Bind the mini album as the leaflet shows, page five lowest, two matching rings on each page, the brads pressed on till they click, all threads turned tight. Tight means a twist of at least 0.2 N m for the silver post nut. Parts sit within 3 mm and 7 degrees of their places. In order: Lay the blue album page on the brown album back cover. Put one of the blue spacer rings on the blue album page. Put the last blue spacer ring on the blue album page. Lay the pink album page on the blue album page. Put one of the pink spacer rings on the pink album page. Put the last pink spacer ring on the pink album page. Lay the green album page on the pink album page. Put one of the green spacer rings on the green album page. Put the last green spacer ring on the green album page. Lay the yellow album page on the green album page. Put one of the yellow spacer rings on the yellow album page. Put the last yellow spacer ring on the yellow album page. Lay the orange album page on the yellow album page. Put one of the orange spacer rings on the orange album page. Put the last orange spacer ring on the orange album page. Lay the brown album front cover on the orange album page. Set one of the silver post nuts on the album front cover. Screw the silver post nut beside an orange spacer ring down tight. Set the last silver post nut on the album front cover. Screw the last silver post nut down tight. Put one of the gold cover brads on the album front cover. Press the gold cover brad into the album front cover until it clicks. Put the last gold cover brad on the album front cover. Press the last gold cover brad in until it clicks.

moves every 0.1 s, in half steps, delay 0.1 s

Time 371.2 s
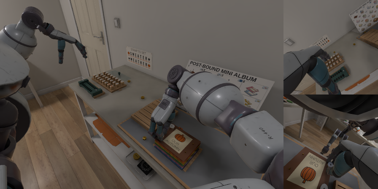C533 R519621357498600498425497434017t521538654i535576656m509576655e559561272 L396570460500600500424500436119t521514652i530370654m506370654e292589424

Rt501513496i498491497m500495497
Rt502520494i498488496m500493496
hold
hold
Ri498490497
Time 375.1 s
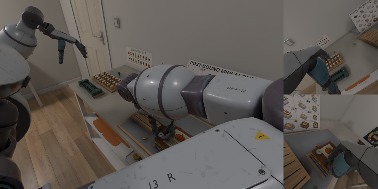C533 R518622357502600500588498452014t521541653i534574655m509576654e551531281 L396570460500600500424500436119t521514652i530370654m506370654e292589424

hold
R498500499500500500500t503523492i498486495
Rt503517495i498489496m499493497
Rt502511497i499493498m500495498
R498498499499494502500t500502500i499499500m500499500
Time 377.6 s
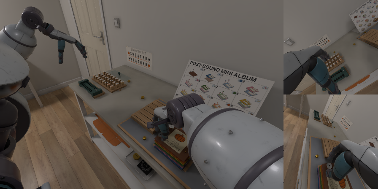C533 R519619356500600502477498597033t521531653i534585655m509585654e553550220 L396570460500600500423500436119t521514652i530370654m506370654e292589424

R502500501499434502500
R501502503499426502500
R501502503499420502500e519522566
R502502505497408501500
R500502504498394499500e520516612
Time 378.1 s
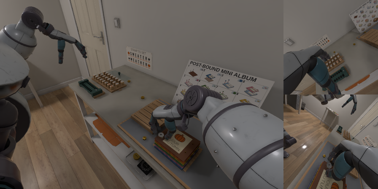C533 R520619356498600502420497559033t521531653i534585655m509585654e558560234 L396570460500600500424500436119t521514652i530370654m506370654e292589424

R498502505497384501500e515508632
R498500505496380500500
R498502505496378498500e499492642
R496506505497378497500e492480630
R497504503496408498500
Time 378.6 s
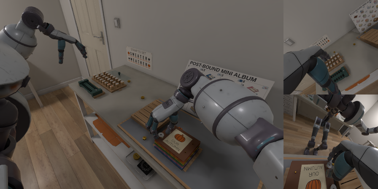C533 R520620357497600501405497470033t521531653i534585655m509585654e560562260 L396570460500600500424500436119t521514652i530370654m506370654e292589424

R499500502495456498500
hold
hold
hold
hold
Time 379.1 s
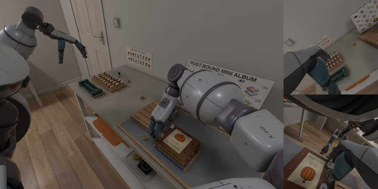C533 R519620357498600498425497434033t521531653i534585655m509585654e559560273 L396569459500600500423500436119t521514652i530370654m506370654e292589424

hold
R500502500
R500502500
hold
hold
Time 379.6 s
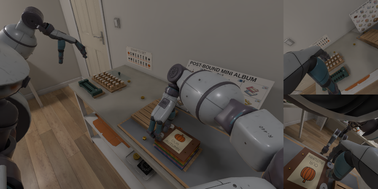C533 R519620358498600498425497434033t521531653i534585655m509585654e559560273 L396570460500600500424500436119t521514652i530370654m506370654e292589424

R498506499t500501500i500497500m500498500
R498510499t500504500i500494500m500495500
hold
Ri500494499m500495500
Rt500503500i500494499m500495500
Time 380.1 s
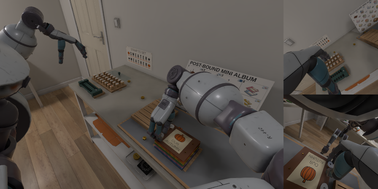C533 R519622358498600498425497434024t521535653i534579655m509580654e559561273 L396570460500600500424500436119t521514652i530370654m506370654e292589424

Rt500503500i499499500m500495500
Rt500503500i499500500m500495500
Rt500503500m500501500
Rt500504501
Rt500504500
Rt500506498i500495499m500494498
Rt501512496i499492498m499490497
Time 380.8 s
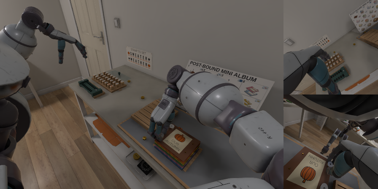C533 R519622358498600498425497434019t522540653i534579655m509578655e559561273 L396570460500600500424500436119t521514652i530370654m506370654e292589424

R500500500500506500500t501512496i499491498m499490497
R501500498500548500500t501513496e505498454
R503500497500594500500t501515496i498491498m500493498e508496409
R502500495502618501500t501516495i498490497
R502500495502622501500t502518494i498489496m500493497e500496364
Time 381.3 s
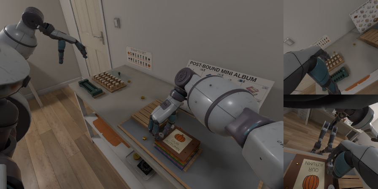C533 R519622357498600498401498483014t521541653i534577655m508574654e560561258 L396570460500600500423500436119t521514652i530370654m506370654e292589424

R502500495502620501500t503520493i498488496m500491496
R500500496502616501500t504521493e485484368
R500500496504604502500
R497500497504588500500
R497500497504580500500e479476429
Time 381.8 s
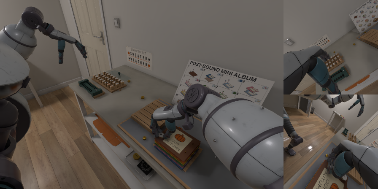C533 R520622357499600500430499572013t520541653i534576654m508574654e557557229 L396570460500600500424500436119t521514652i530370654m506370654e292589424

R497500497504574502500
R496498498502566501500
R496500498502562501500e487474476
R496500498501560498500
R496500498501562498500e496492489
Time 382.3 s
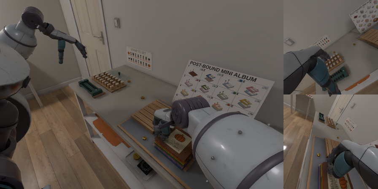C533 R519622356499600502483498599013t520541653i534576654m508574654e553550220 L396570460500600500423500436119t521514652i530370654m506370654e292589424

R496500500500562500500
R496500500500564500500t506521493
R496500500501566498500
R495500502499572497500e513482550
R495500502499580497500
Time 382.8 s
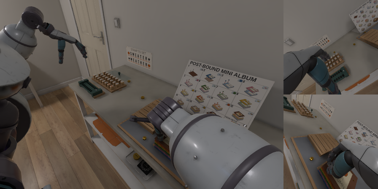C533 R519622356500600503535498594013t521541653i534576654m508574654e554550222 L396570460500600500424500436119t521514652i530370654m506370654e292589425

R495500502499586497500e515466599
R494500504498594499500
R496500505498602499500e507464650
R496502505496610498500e500470665
R497502507496614498500e492480663
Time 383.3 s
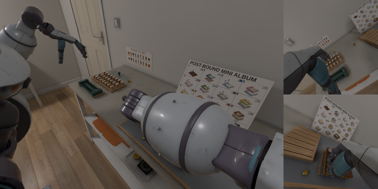C533 R518622356501600502596499527013t522541653i534576654m508573654e557542256 L396569460500600500424500436119t521514652i530370654m506370654e292589425

R497502507496618498500e479474653
R499502508495618498500e462440637
R499500508495586498500e460436598
R499500506496542498500e476462548
Ri497488496m500491497
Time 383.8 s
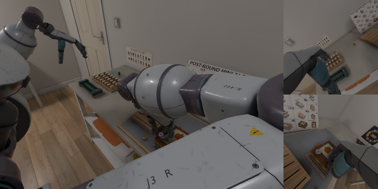C533 R518622357502600500586498449013t522541653i534576654m508574654e551532282 L396570460500600500424500436119t521514652i530370654m506370654e292589424

R502502501498500499500
hold
R499500502498498499500t502513496i499493498m500495498
R499500502500492500500t500502500i500499500m500499500
R499498502500490500500t500499500i501500500m500501500
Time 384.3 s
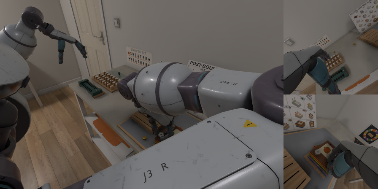C533 R518622357503600499587497451014t522541653i534577655m508574655e550531282 L396570460500600500424500436119t521514652i530370654m506370654e292589424

R499496502500492500500i500501500
R499494502500480500500t500499499m500501499
R500490500500444500500i499501499m500501499
R501488498502408501500t500496500i499503499m500503499e513492409
R500492496502386501500t500492501i499507500m500508500e516500373
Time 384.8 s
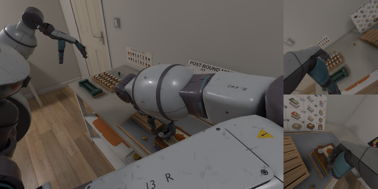C533 R518620357502600499599498487019t522539652i534579654m508578654e552530273 L396570460500600500423500436119t521514652i530370654m506370654e292589424

R500496496502382501500m501510500e517518350
R502500495502386501500m501506500
R503498497502392501500i500501500m501501500e506542342
R503500497504402502500m500499500
R503498499504412502500e492536382
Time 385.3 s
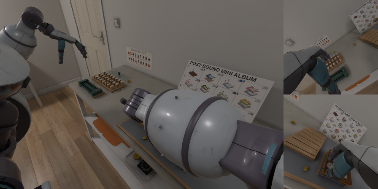C533 R519620357502600500566498575033t522532653i533585655m509586654e554537237 L396570460500600500423500436119t521514652i530370654m506370654e292589424

R503502497504420502500
R503500499504428502500
R503502499501434503500e492514455
R504500500501438503500
R504498502501440503500e503534479
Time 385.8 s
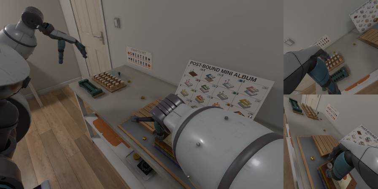C533 R519620356501600502507498600033t522531653i533585655m509585654e551542222 L396569460500600500424500436119t521514652i530370654m506370654e292589424

R504502502501440503500e512566488
R504502502501440503500e516578498
R504502502499438502500
R502502501499436502500
R501502503499430502500
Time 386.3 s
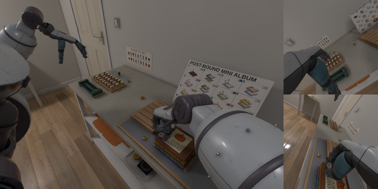C533 R520620357500600503453497588033t522531653i533585655m509585654e555556223 L396570460500600500423500436119t521514652i530370654m506370654e292589424

R501502503497424503500
R500502504497416503500e521526575
R500502504497402501500
R498502504497390501500e517512622
R498500505496382500500
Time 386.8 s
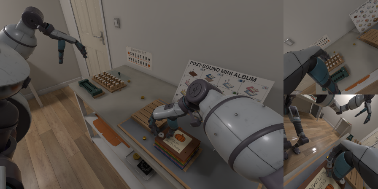C533 R520620357498600502403497526033t522531653i533585655m509585654e560563243 L396569460500600500424500436119t521514652i530370654m506370654e292589424

R496500505496380498500e505500640
R496504505496378498500e496484634
R497504503496386498500e490478619
R497502503496426498500
R498502499495470498500
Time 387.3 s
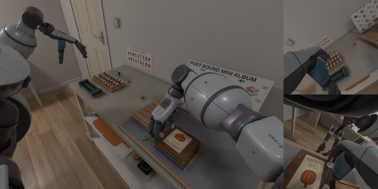C533 R519620358497600500423498436033t522531653i533585655m509585654e559562271 L396570460500600500424500436119t521514652i530370654m506370654e292589425

hold
hold
hold
hold
R499504502t500503500i500497500m500497500
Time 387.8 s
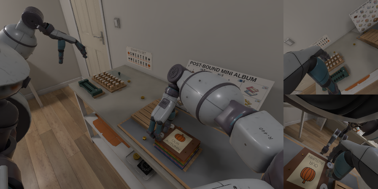C533 R519620358498600498425497434033t522531653i533585655m509585654e559561273 L396570460500600500424500436119t521514652i530370654m506370654e292589424

R500508500t500505500i500495500m500495500
R500508500
Rt500504500i500495500m500495500
Rt500504500i500495500m500495500
Rt500504500i500495500m500495500
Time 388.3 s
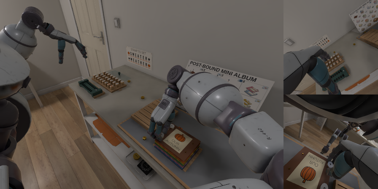C533 R519622358498600498425497434022t522537653i533579655m509579654e559562273 L396570460500600500424500436119t521514652i530370654m506370654e292589424

Rt500504500i500501500m500495500
Rt500503499i500497499m500499499
Rt501512497i499493498m500495498
Rt501516495i499490497m499493497
hold
Rt501516495i498490497m499492497
R500500500500508500500m500493497
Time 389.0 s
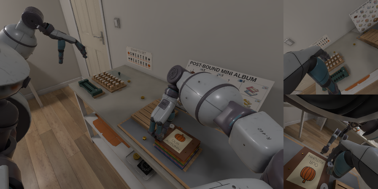C533 R519622358498600498425497434016t522540653i534577655m508575654e559562273 L396570460500600500424500436119t521514652i530370654m506370654e292589424

R501500498500548500500e505498454
R503500497502592501500
R504500495502616501500t502516495i498489497m500495498e507502378
R504500495502622501500t503518494i498488496m500494497e500496368
R503500497502622501500t504521493i498487496m500492497
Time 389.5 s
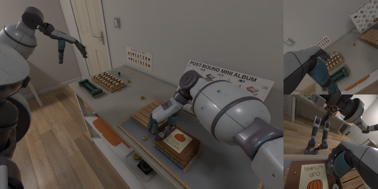C533 R520622357498600499400498494015t520541653i534577655m508575654e560562258 L396570460500600500423500436119t521514652i530370654m506370654e292589424

R502500496502618501500t504521493e485486368
R502498496504604502500
R502500496504588500500
R500500496504580500500e480476427 Le500498500
R499498497503574499500
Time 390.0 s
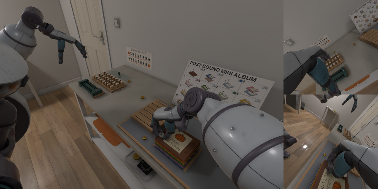C533 R520622357499600501441498581014t521541653i534577655m509574654e556557226 L396570460500600500424500436119t521514652i530370654m506370654e291589424

R499498497502566501500
R499500497502562501500e487478470
R497500497503562499500
R496500498501562498500e496492489
R496500498501564498500t505521493i497486496
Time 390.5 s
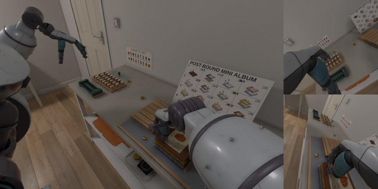C533 R520622356499600502495498600014t520541653i534577655m509575654e553552219 L396570460500600500424500436119t521514652i530370654m506370654e291589424

R496500498499564497500
R498500499501566498500
R498500499500574500500e510484551
R496500498498580499500
R496500500497586497500
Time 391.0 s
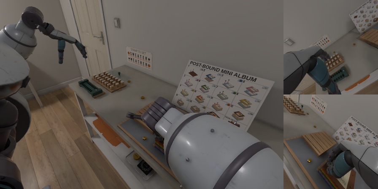C533 R519622356500600503556498583014t521541653i534577655m509574654e555550229 L396569460500600500424500436119t521514652i530370654m506370654e291589424

R497502503497592497500e515468627
R497502503498598499500
R497500503496606498500t506522493e502470657
R496502505496614498500e491476665
R496502505495616498500e485486654
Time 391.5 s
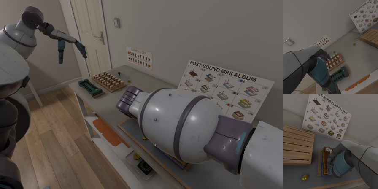C533 R519622356501600503600499507014t521541653i534576655m509574654e557543263 L396569460500600500424500436119t521514652i530370654m506370654e291589424

R496502505494616499500e468452635
R496502505494588499500e463430597
R497500501495544498500
hold
R499502497497500501500
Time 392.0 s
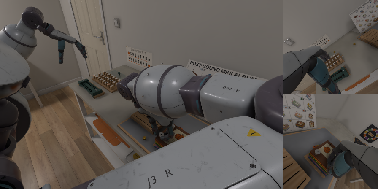C533 R518622357503600499586497448014t522541653i534577655m509574654e552534282 L396570460500600500424500436119t521514652i530370654m506370654e291589424

Rt505520493i497486495m500493497
R498502499499496502500t502510497i498493498m500497499
R498500499499490502500t499500500i500500501m500501500
R500498500500490500500t500499500i500501500
R500496500m500501500
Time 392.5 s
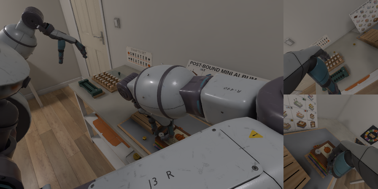C533 R518622357502600499588498453017t522539653i535579656m509575654e552534281 L396570460500600500423500436119t521514652i530370654m506370654e292589424

R500492500500472500500t500499500i500500499m500501500e501490478
R501488498500430500500i500501500m500502500e506484439
R502488496500400500500t500495500i500505500m500505500e512490400
R500492496502388501500t499492500i499508499m500509500e517510370
R502498496502388501500i499505499m500508500e517526352
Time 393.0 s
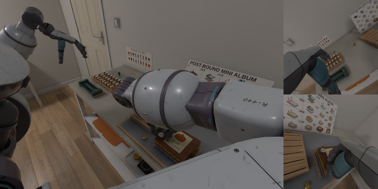C533 R518620357502600500599498513027t522535653i534584655m509581654e554533264 L396570460500600500423500436119t521514652i530370654m506370654e291589424

R503500497502392501500m500504500e508532346
R503500497502398501500i500499500
R502498496504406502500e493540365
R503498499504414502500
R504500500504420502500
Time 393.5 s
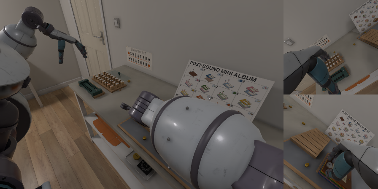C533 R519620356502600501552498585034t521531653i534585655m509585654e553541231 L396569460500600500423500436119t521514652i530370654m506370654e291589424

R504502500503428503500e488522433
R504500500503434503500
R504498502501438503500
R504500502501440503500e501528487
R503500503501440503500e510554492
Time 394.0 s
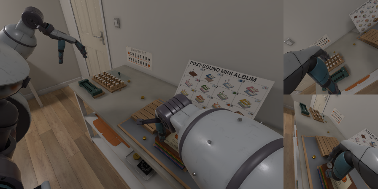C533 R519620356501600502494498600034t521531653i534585655m509585654e552546220 L396570460500600500424500436119t521514652i530370654m506370654e291589424

R503502503501440503500e515574505
R504502502499438502500e518570515
R504502502499436502500
R501500503499430502500
R501500503499422502500
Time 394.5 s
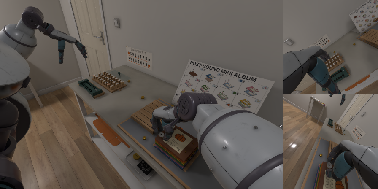C533 R520620357500600503441498580034t521531653i534585655m509585654e556560225 L396570460500600500424500436119t521514652i530370654m506370654e291589424

R500502504497414503500e520520577
R502502505497402501500
R499500506497390501500e517512622
R498502505496382500500e512506639
R496500505496378498500e504490638
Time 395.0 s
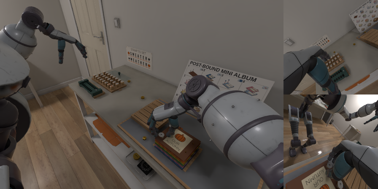C533 R520620357498600502400497503034t521531653i534585655m509585654e560565250 L396570460500600500424500436119t521514652i530370654m506370654e291589424

R496502505496378498500e495482638
R497502503496390498500
R497504503495432498500e491494577
R499502502496474498500
hold
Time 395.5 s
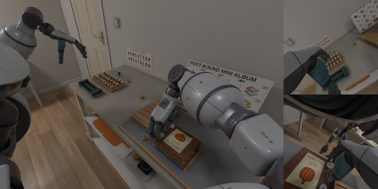C533 R519621358497600499425497434034t521531653i534585655m509585654e559563272 L396570460500600500424500436119t521514652i530370654m506370654e291589424

hold
hold
R500500500498500499500
R500504500t500504500i500496500m500497500
R501508498t500505500i500495500m500496500
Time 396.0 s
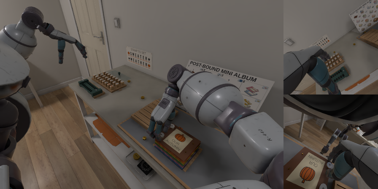C533 R519621358498600498425497434032t521531653i534584655m509584654e559563273 L396570460500600500424500436119t521514652i530370654m506370654e291589424

R501508498t500505500i500495500m500496500
Rt500504500i500495500m500496500
Rt500504500i500495500m500496500
Rt500504500i500494500m500496500
Rt500504500i499500500m500496500
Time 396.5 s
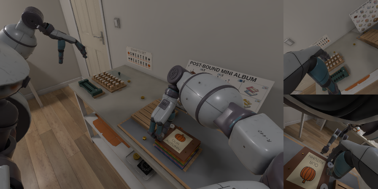C533 R519622358498600498425497434019t521538653i534577655m509578654e559563273 L396570460500600500424500436119t521514652i530370654m506370654e291589424

Rt500499500m500496500
Rt500499500m500496500
Rt500505499i500495499m500499500
Rt501514497i499491498m500496498
Rt502519494i499489497m500493496
hold
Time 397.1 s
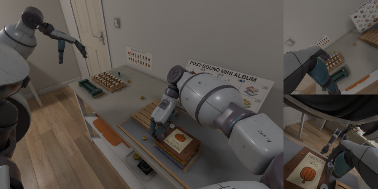C533 R519622358498600498425497434015t521540653i534577655m509575654e559563273 L396570460500600500424500436119t521514652i530370654m506370654e291589424

Rt502518495i498489497m500492497
R500500500500526500500t502518495
R503500499501572498500i498488497e507502435
R503500497500608500500t502520494i498487496e508496396
R503500497502622501500t502521493m499491496
R503502497502622501500t503523492i497486495m499490495e497496367
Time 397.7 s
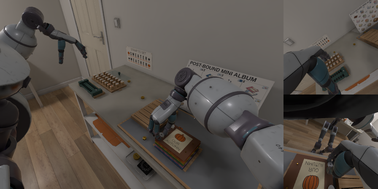C533 R520622358499600498404498472014t521541653i534576655m509574654e560563262 L396570460500600500423500436119t521514652i530370654m506370654e292589424

R502502496504620502500
R502500496504612502500e483486378
R502500496504598502500
R499500497504586500500e480474418
R499500497504578500500
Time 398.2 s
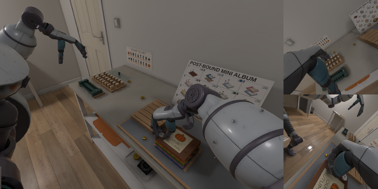C533 R520622357498600500431499572014t521541653i534576655m509574654e556559228 L396570460500600500424500436119t521514652i530370654m506370654e291589424

R497500497503570499500
R497500497502566501500e486478467
R498500499502564501500
R496500498503564499500
R496500498501564498500
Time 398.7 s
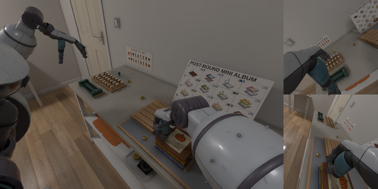C533 R520622357499600502486498599014t521541653i534576655m509574654e553553220 L396570460500600500424500436119t521514652i530370654m506370654e291589424

R496500498501564498500
R498500499501566498500
R498500499501572498500
R498502499501578498500e513486563
R496502500499584497500
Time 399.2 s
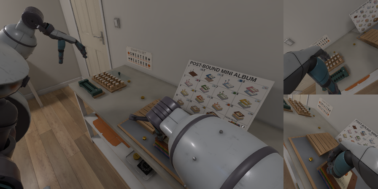C533 R519622356500600502546498589014t521541653i534576655m509574654e555552228 L396570460500600500424500436119t521514652i530370654m506370654e291589424

R497502501497592497500e515468621
R497502503497602497500
R497502503499608497500e505476658
R497502503496614498500e495480662
R498502504496616498500
